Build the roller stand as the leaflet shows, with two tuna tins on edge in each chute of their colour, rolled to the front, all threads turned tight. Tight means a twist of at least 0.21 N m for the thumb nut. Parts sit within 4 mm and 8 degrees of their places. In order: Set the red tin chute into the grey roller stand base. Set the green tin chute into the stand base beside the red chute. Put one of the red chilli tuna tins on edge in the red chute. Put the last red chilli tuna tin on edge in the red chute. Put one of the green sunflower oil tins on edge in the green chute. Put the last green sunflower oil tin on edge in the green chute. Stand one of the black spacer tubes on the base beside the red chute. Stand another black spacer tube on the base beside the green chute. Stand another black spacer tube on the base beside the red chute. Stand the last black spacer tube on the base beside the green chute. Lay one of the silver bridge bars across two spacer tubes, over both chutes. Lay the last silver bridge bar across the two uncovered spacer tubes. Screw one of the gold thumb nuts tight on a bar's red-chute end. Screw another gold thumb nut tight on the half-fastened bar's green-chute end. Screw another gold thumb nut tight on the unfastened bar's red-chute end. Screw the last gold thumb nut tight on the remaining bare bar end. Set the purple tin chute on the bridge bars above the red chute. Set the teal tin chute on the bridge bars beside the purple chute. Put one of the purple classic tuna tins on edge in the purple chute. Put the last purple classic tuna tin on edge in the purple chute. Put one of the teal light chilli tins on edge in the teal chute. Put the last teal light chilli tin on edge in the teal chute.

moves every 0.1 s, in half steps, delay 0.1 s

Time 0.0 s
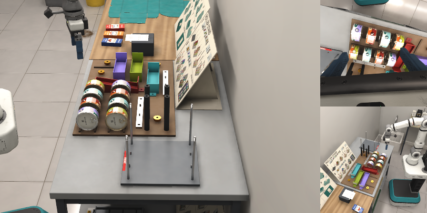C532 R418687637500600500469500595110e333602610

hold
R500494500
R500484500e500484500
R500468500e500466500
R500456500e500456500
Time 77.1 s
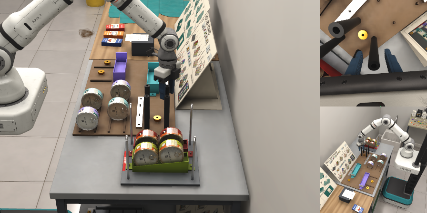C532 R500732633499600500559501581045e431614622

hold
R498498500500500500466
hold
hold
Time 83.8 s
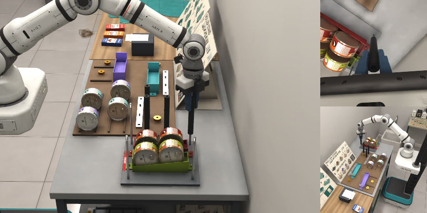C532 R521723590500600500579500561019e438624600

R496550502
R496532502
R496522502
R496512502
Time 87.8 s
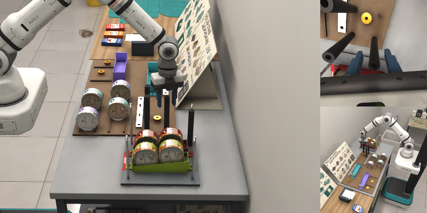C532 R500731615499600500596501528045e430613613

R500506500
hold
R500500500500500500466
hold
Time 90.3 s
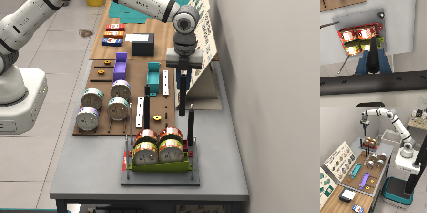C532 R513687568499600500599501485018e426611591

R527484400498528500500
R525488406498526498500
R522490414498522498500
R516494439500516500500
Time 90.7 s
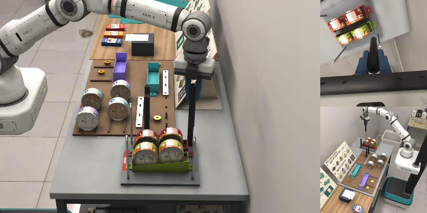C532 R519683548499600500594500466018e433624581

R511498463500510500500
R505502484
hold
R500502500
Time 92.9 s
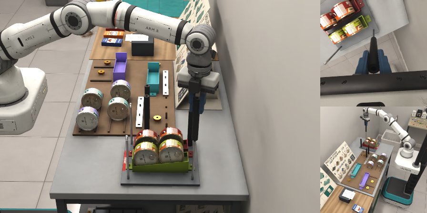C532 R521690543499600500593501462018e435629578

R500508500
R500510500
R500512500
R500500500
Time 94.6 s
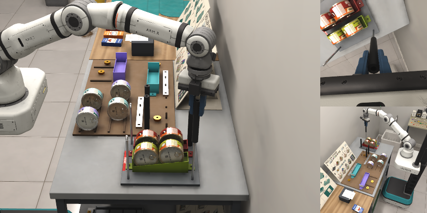C532 R521692543499600500593501462018e435629578

hold
R496500500
R498500498
hold
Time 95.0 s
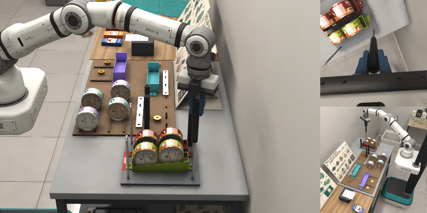C532 R521692543500600500593500462018e435629578

R500500498
R502500498
hold
R500500500
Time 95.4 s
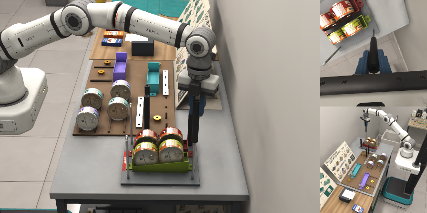C532 R521692543499600500593501462018e435630577

R500500502
R500502502
R498504500
R498506500
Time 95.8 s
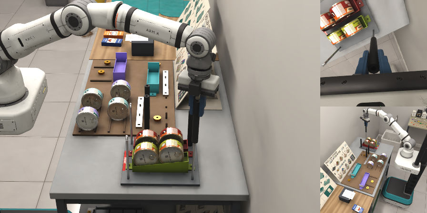C532 R521693543499600500593500462018e435629578

R498504500
hold
hold
hold
R500522500
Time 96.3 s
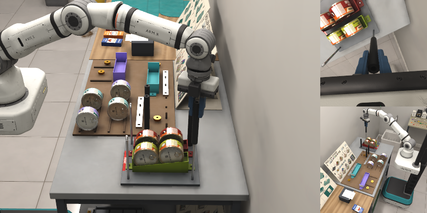C532 R521693543499600500593501462018e435629578

R500548500
R500570500
R500578500
R498582502
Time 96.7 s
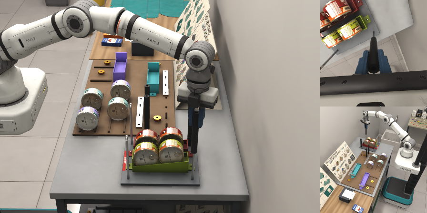C532 R521707543499600500593501462018e437632577

R498582502
R498580500
R498578500
R498560500
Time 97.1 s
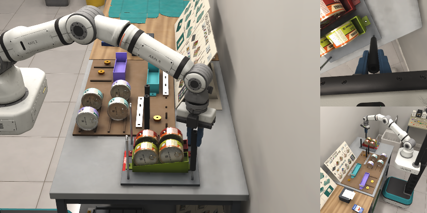C532 R521725543499600500593500462018e439638576

R498542500
R498524500
R498518502
R498508502
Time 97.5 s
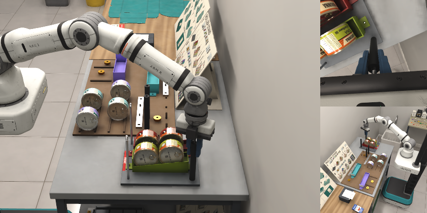C532 R521732543499600500592500462018e440641576

hold
hold
R500500500
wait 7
R500500500500500500516
hold
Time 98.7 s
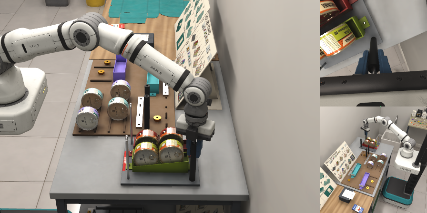C532 R521732543499600500592500462021e440641576

hold
hold
hold
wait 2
R498474500
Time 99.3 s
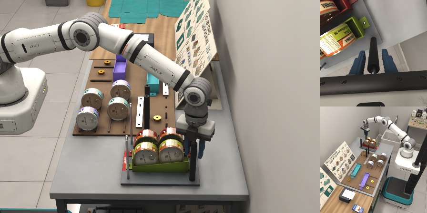C532 R521732543499600500592500462034e440641576

R498446502
R496416504
R495402510500498500500
R485412537500490500500
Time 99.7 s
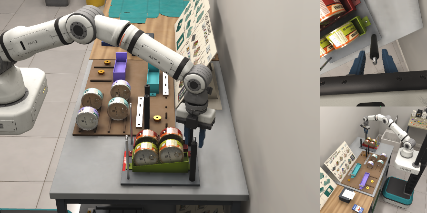C532 R520716544500600500593500463034e437633577

R471436568500482500500
R462458589500478500500
R459476597500474500511
R457486599500474502500
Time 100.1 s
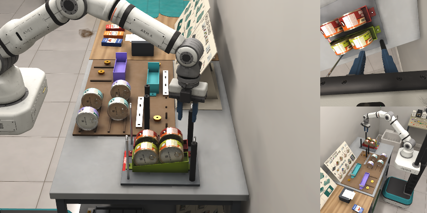C532 R513706562500600499598500478034e429616587

R457490601502474502500
R457494603502474500500
R457498603500474500500
R457502603500472502500
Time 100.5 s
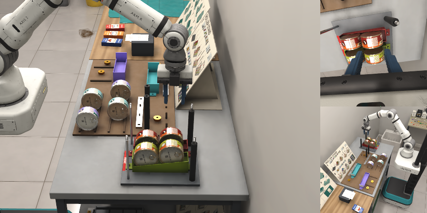C532 R503704584500600499600500498045e421605599

R457508601502472502500
R459516599502474500500
R457520599500474500500
R459524601500474500500
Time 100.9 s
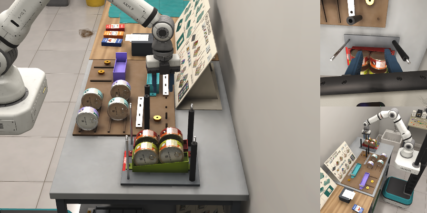C532 R493708606500600500598500518045e416599609

R459526599502474500500
R459528595502476502500
R460528591500478502500
R469522574500480500500
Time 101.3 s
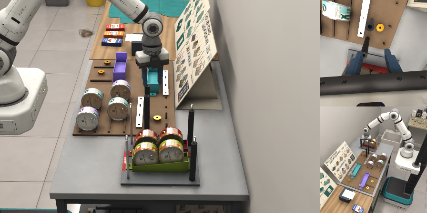C532 R484714626500600500593501536045e413597618

R480514552502486500500
R490506525
R496502506
R500500500500500500500
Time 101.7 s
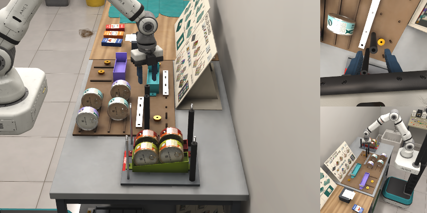C532 R481716633500600500591500542045e412597621

hold
R500502500
R500518500
R498536500
R498550500
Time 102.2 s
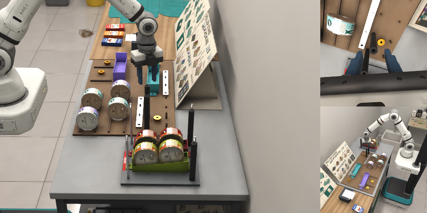C532 R481718633500600500591500542045e414599621

R498554500
R498548500
R500536500
R500524500
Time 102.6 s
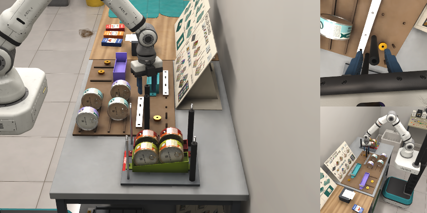C532 R481729633500600500591500542045e420603622

R500514500
R498508500
hold
hold
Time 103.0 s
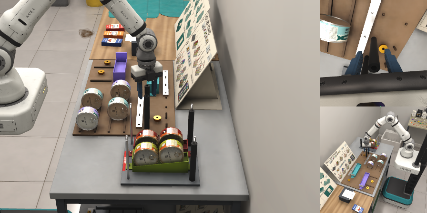C532 R481732633500600500591500542045e421604623

R500498500500500500466
hold
hold
hold
hold
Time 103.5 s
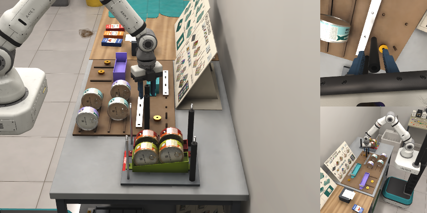C532 R481732633500600500591500542028e421604623

hold
hold
hold
hold
R500500500500500500504
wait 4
R500474500
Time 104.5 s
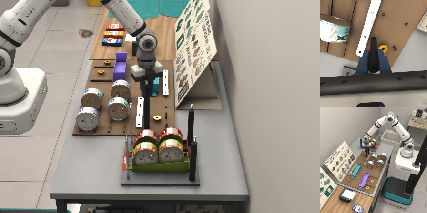C532 R481732633500600500591500542018e421604623

R500444500
R500416498
R498400496500498500500
R497392490500496500500
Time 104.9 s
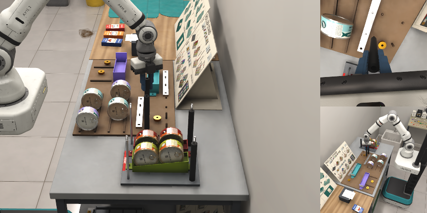C532 R481719633500600500591500542018e412597621

R492394478500494500500
R487400459500488500500
R482410443500484502500
R479422429500480502500
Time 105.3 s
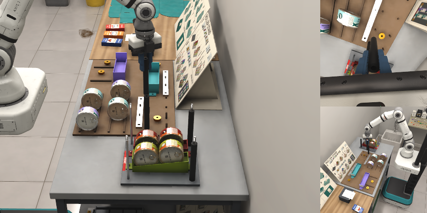C532 R479696627500600500587500548018e399589616

R474432420500476500500
R470450410500474500500
R469466404498472500500
R471484402498472500500
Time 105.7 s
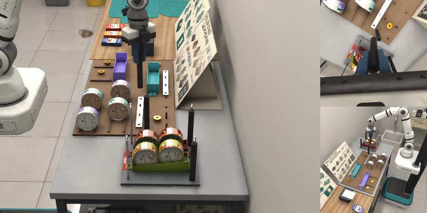C532 R473683609500600501577499563018e389584609

R472498410498474500500
R479504435500482500500
R487504461500488500500
R495506482
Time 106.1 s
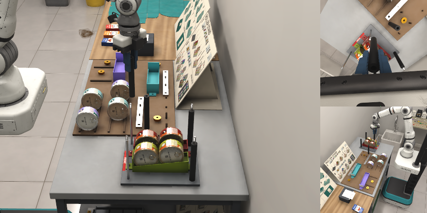C532 R468682592500600501566499575018e386583605

R500506494
hold
hold
hold
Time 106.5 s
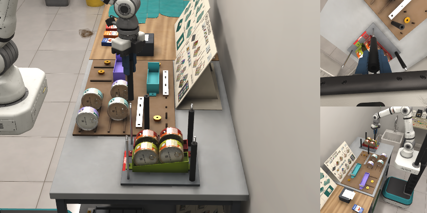C532 R468683591500600501565499576018e387583605

R498502502
R498506502
R498510500498500500500
R498512500
R500510502
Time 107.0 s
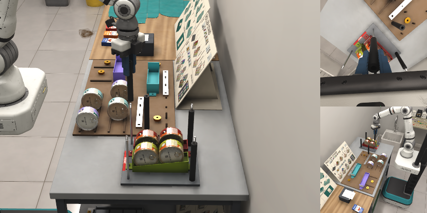C532 R468685591500600500565500576018e387584605

R500510502
R498510500
R498510500
R500510500
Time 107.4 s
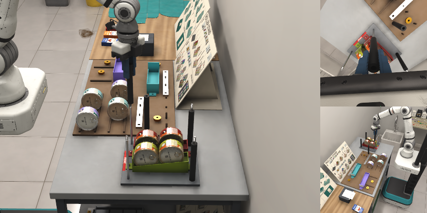C532 R468687591500600500565500576018e388584605

R500510500
R500512500
R500512500
R500510500
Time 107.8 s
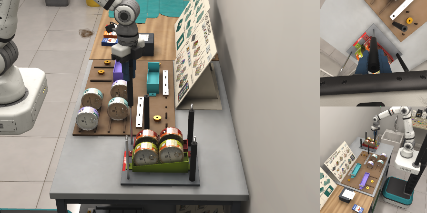C532 R468690591500600500565500576018e389584605

R500510500
R500510500
R500510500
R498508500
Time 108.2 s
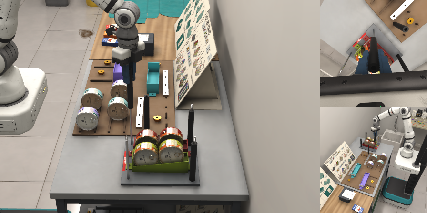C532 R468692591500600500565500576018e391585604

R498504500
hold
hold
R500522500
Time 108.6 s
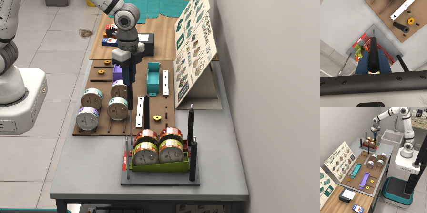C532 R467693591500600500565500576018e391585604

R500550500
R500570500
R500580500
R498584500
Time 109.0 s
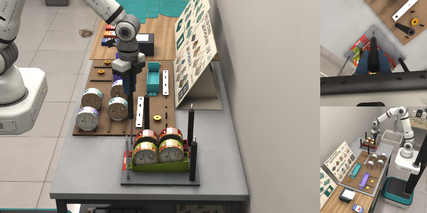C532 R467707591500600500565500576018e398588603

R500584500500500500500
R498582500
R498576500
R498558500
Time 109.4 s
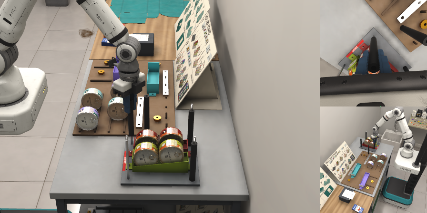C532 R468725591500600500565500576018e410595601

R498540500
R498526500
R498516500
R498506500
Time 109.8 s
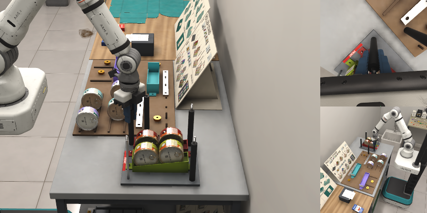C532 R468732591500600500565500576018e414598600

R498504502
hold
hold
R500500500
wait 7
R500500500500500500516
hold
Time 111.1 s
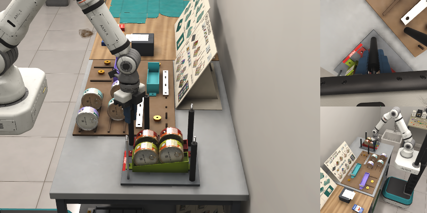C532 R468732591500600500565500576018e414598600

hold
hold
hold
hold
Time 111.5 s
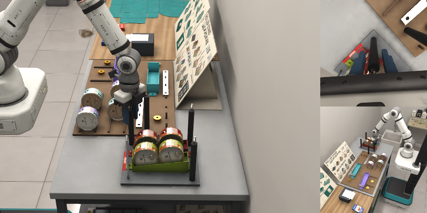C532 R468732591500600500565500576034e414598600

R498478500
R498454500
R498428500
R500412502
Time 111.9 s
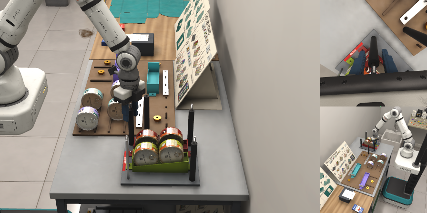C532 R467725591500600500565500576034e408594601

R507412514500496502500
R516426529500492502511
R532468550500488500500
R543510567500484500500
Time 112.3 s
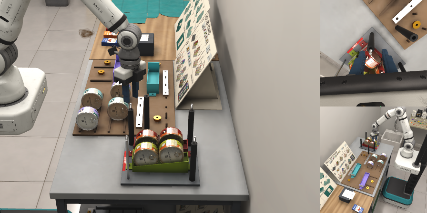C532 R470708595500600500562500579039e401590605

R546532577500480502500
R545534573500480500500
R534528558502486498500
R523518538502490500500
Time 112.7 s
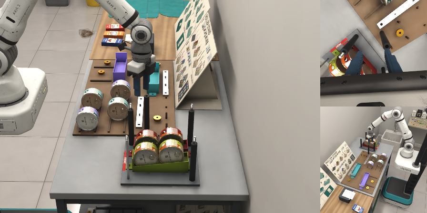C532 R479714611499600499550501587045e411595611

R509508519
R502502506
hold
hold
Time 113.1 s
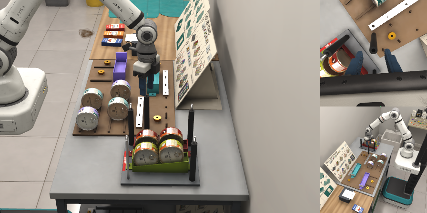C532 R481716615499600500547501588045e412596612

R500518500500500498500
R500538500
R498550500
R498554500
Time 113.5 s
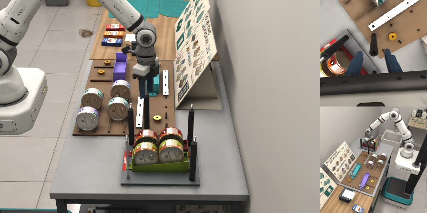C532 R481721615500600500547500588045e416599613

R498548500
R500538500
R500524500
R500514500
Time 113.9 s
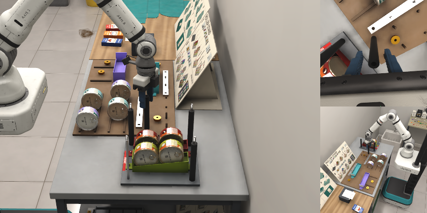C532 R481731615499600500547500588045e421603613

R500506500
hold
hold
R500500500500500500466
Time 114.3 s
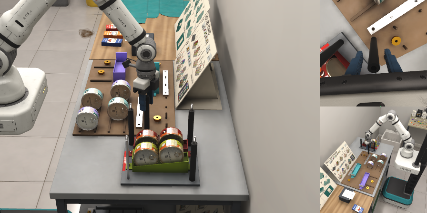C532 R481732615500600500547500588045e421603613

hold
hold
R498498500
hold
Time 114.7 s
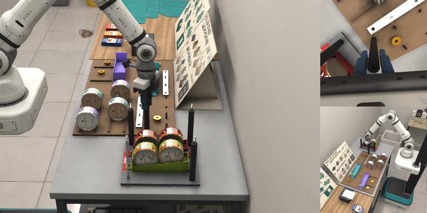C532 R481732615500600500547500588019e421603613

hold
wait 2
R500474500
R500446498
R498418494
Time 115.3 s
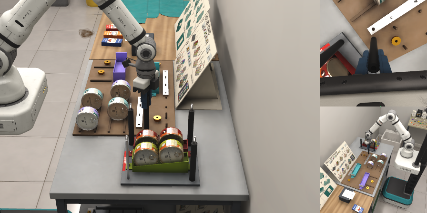C532 R481728615500600500547500588018e418601613

R497404488
R494398472500502500500
R491404457
R488414439
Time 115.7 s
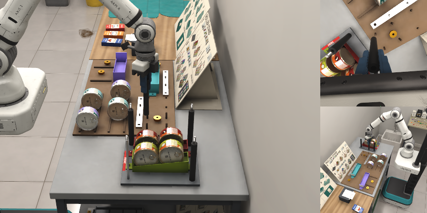C532 R480708610500600500548500588018e405592610

R487424427
R484436417500502502500
R482446411
R481454405498502500500
